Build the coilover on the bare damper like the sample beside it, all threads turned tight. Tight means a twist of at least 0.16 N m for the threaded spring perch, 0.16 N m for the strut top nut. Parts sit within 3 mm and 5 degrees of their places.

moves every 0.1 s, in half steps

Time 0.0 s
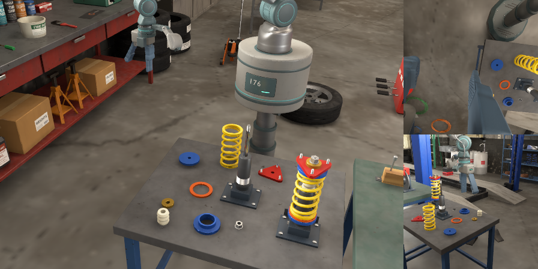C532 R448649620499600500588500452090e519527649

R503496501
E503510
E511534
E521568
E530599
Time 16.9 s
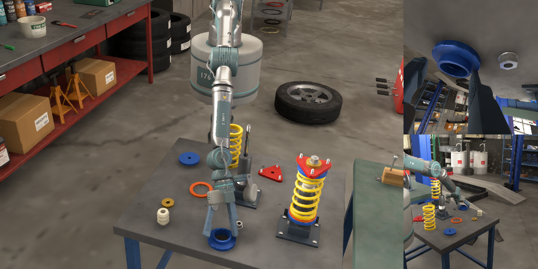C532 R531735477519573435596500528080e523627594

R496496505
hold
hold
hold
hold
R498494506
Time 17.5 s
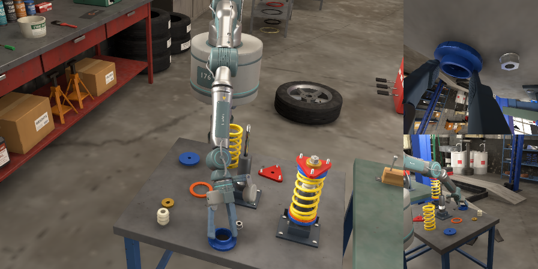C532 R530735477519573434596500528061e523628594

hold
hold
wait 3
R500494508
hold
hold
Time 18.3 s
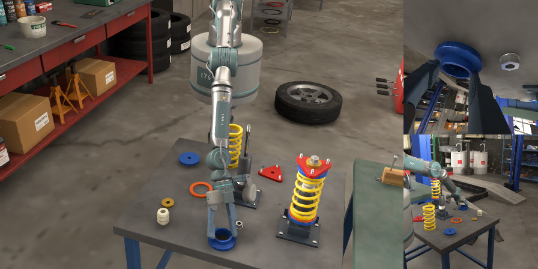C532 R530735477519573434596500528061e523628594

R500484508
R500472508
R500450506
R500428508500498500500
R502406509500496500500
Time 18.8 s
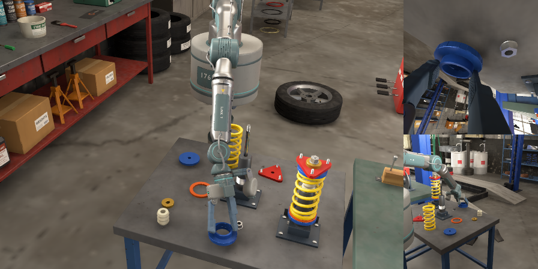C532 R530726477520573434596500528061e522615591

R504392509501494498500
R506386508499494498500
R504384507495494496500
R504384508492494498500
R504382506492494498500
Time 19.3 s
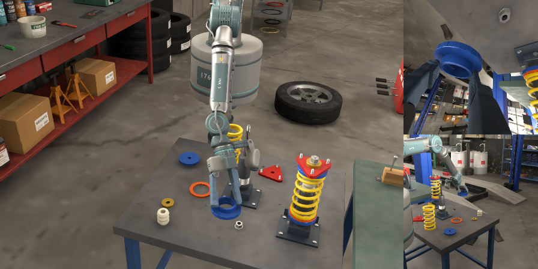C532 R531697477524570433594499533061e521586590

R504382506491494495500
R502384505491494497500
R503384503491496497500
R507386505491496497500
R510400519493494497500
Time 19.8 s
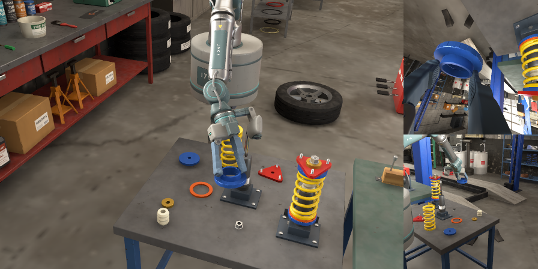C532 R532666477530563428593499537061e520563596

R514418537496494499500
R520442564502494501500
R529464589506492502500
R532480605507492503500
R533486610509492504500
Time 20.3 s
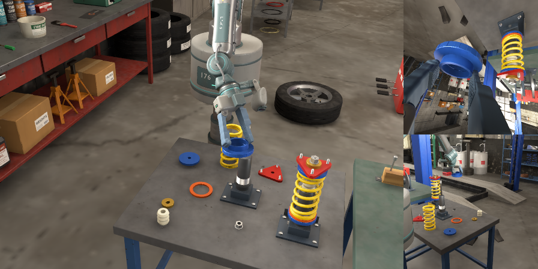C532 R538652495533564431591499543061e523542607

R533488611509490504500
R534488611509490504500
R535488611509492504500
R535490608508492506500
R531500600506492506500
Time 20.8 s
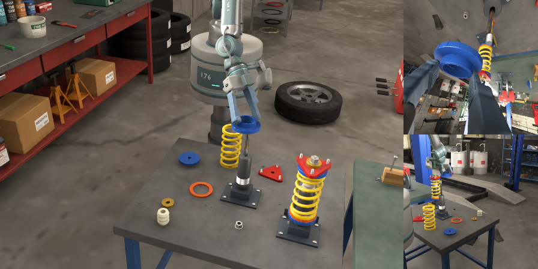C532 R547649524534571438587500549061e527526620

R528514586505494503500
R517544558504496500500
R510570531
R502588513502498501500
R500592507
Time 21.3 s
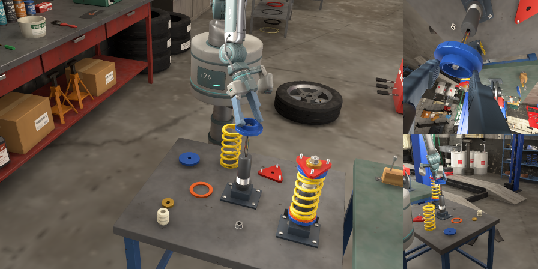C532 R552663537536573442586500552061e529530616

R499590506
R500582504
R498562503
R500538504
R500514504
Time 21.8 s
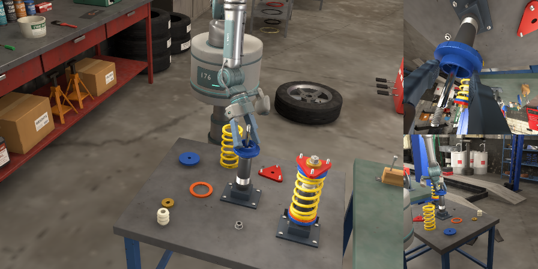C532 R552683537535573442586500552061e529546604

R500502504
hold
hold
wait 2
R499496502
R498498499
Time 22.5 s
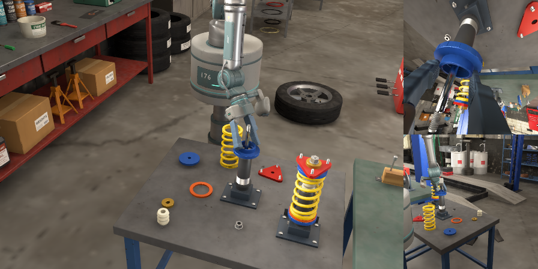C532 R552684537535573442586500552061e529546604

hold
hold
hold
R499496502
R498502499
R498514496
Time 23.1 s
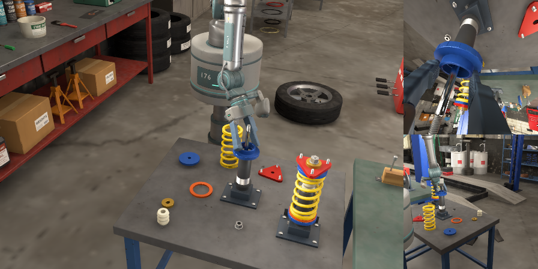C532 R552685536535573442586500552061e529547603

R498530496
R498550499
R499566502
R498572503
R498570503
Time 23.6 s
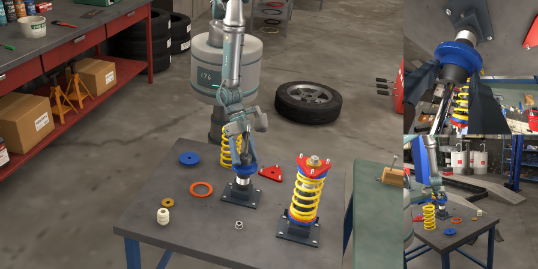C532 R551702535536573442585500552061e529561597

R498560503
R500548504
R500534504
R500524504
R499512502
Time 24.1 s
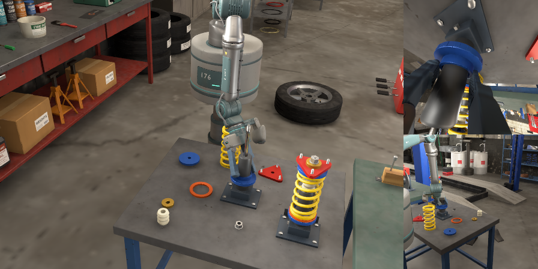C532 R551714535535573442586500552061e529573593

R499504502
hold
hold
R501498498499516502500
R501496491499536502500
R500496487499556502500
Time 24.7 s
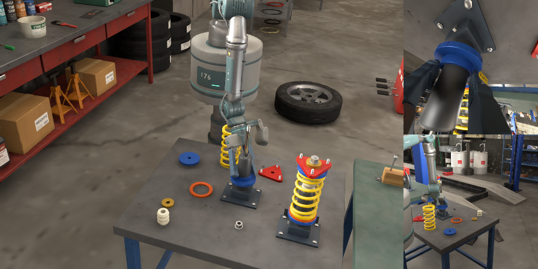C532 R551714534527573438592500540061e533573593

R497496481498570499500
R493496481498574499500
R490496482498574500500
R488496486498570500500
R486496488498568500500
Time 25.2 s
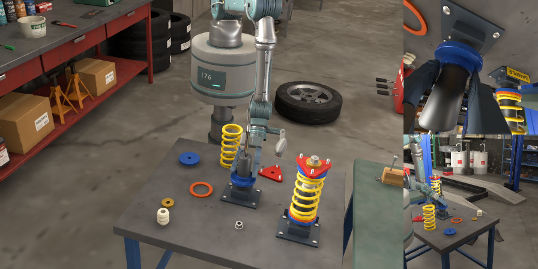C532 R550714529482573435596500473061e555575595

R485494490498566501500
R484494492496564502500
R483494494497564502500
R481494494497570502500
R477494497497576500500
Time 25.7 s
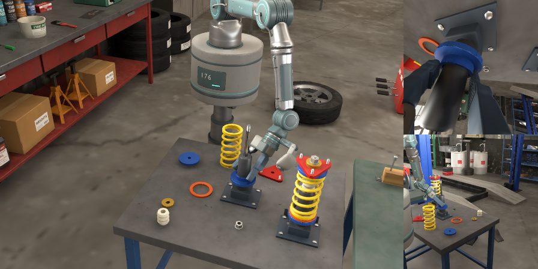C532 R545714526445573459560501420061e565584597

R482496501497566500500
R486496504497550501513
R497496501497516501500
R509494497498474501500
R518492495498444499500
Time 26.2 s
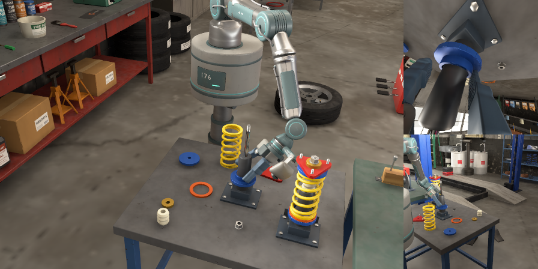C532 R543714526436573476535501406074e565591596

R520494499498434499500
R520498506498430499500
R519498511500430500500
R519496515500430500500
R517498514502432499500
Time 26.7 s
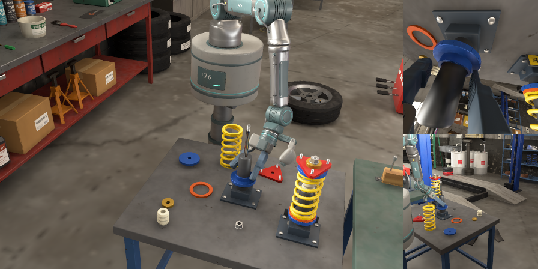C532 R549713527463572442585500447074e562578597

R515498517502432499500
R512496516499432498500
R510496520499430498500
R510496521500430498500
R507496520498426498500
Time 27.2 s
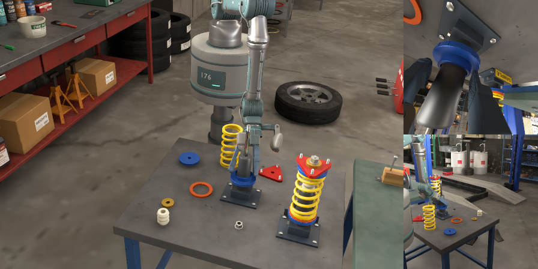C532 R552714532505573432600500508074e546573594

R504496522498424500500
R499496522498424500500
R497494520499432497500
R492496514501444498478
R492498504500468500500
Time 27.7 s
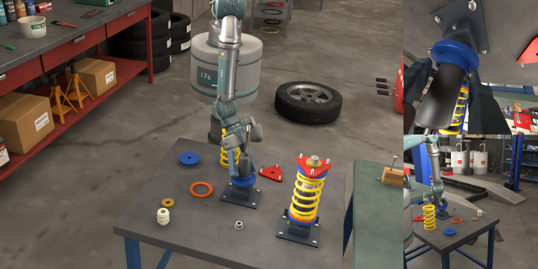C532 R552714538545573449576500565072e524574592

R491498495
hold
hold
hold
hold
R503500497499514499500
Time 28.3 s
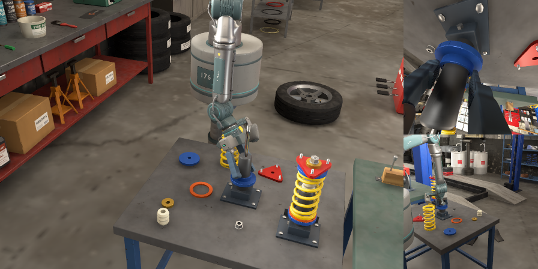C532 R551714537547573451573500569061e522574593

R504500490499534499500
R506500484500554500500
R504500481500566500500
R500500479500574500500
R496500477500578500500
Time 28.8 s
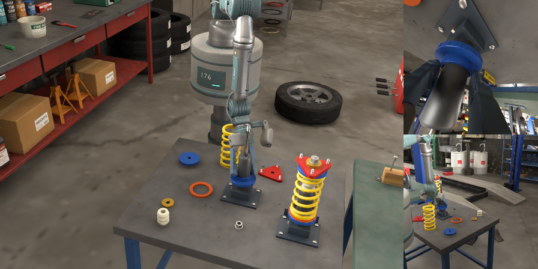C532 R551714533516573434597500523061e540573593

R493500480498576500500
R489500483498570500500
R487500485498568500500
R485500486498568500500
R484500489498566501500
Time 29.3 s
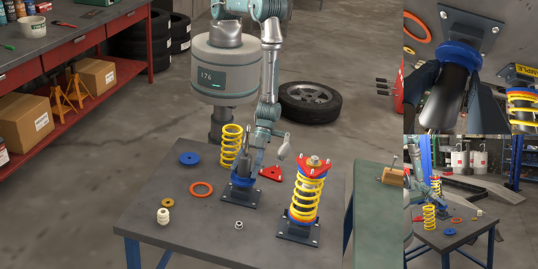C532 R549714528470574439590501456061e559576596

R483498493496564502500
R481498493497564502500
R478498495497570500500
R477498498497572500500
R480500501497562501500
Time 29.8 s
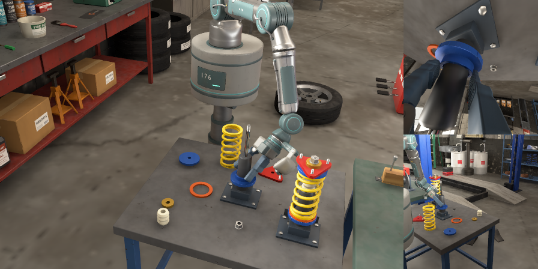C532 R544714526439574471544501410061e565588596

R487500504497542501513
R500498500497504501500
R512496495498466501500
R520496496497442501500
R521496502498432499500
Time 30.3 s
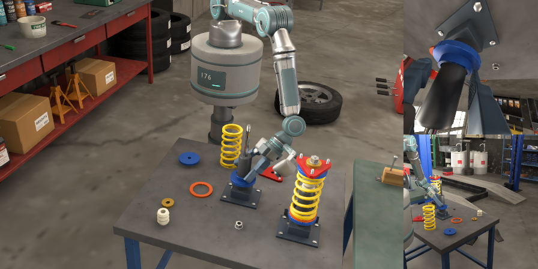C532 R545714525440573467548500412074e565588596

R520496509500428500500
R519496512500430500500
R518498513500432500500
R517498515500432500500
R516498516502432499500
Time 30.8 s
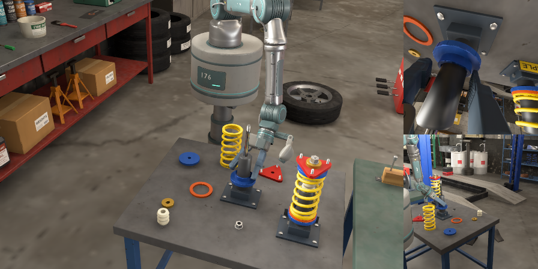C532 R550714528472573437592501460074e559576596

R514496518501430497500
R510496520499430498500
R507496521500430498500
R506494520498426498500
R504494521498424498500
